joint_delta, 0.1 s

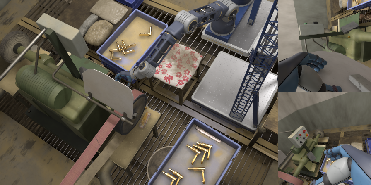R joints -1 -11 -13 123 62 60 -11, 549 -30 1404, -14 88 -45, 96 1 -28, 81, tips 13 -10 103, 18 89 104, 3 90 105, -11 90 102. L joints 72 58 -9 56 -112 -47 36, 491 832 1152, 17 64 -75, -97 25 0, 59, tips 14 -4 104, 18 -75 106, 3 -75 105, -10 -77 102. Torso joints 692. Camera -182 1349 2620, 34 -31 -89, -83 -55 -12

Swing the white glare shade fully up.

L503467518586529530443508t498506500i500498500m500497500r498499500
